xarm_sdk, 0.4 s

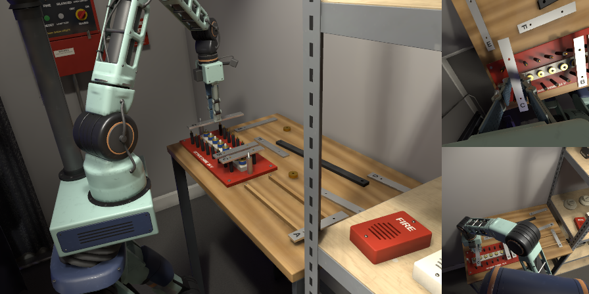R 355 357 108, 1 0 -100, 14 -99 0, 24. Base. Camera 109 -840 577, 19 88 -44, 96 -25 -10
arm.set_servo_cartesian([355.5, 356.6, 107.7, 179.8, -0.4, 8.0])
arm.set_gripper_position(149)
base.move(0.0, 0.0, 0.0)

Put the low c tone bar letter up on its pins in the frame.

arm.set_servo_cartesian([323.2, 381.5, 92.9, 180.0, 0.1, 12.0])
arm.set_gripper_position(99)
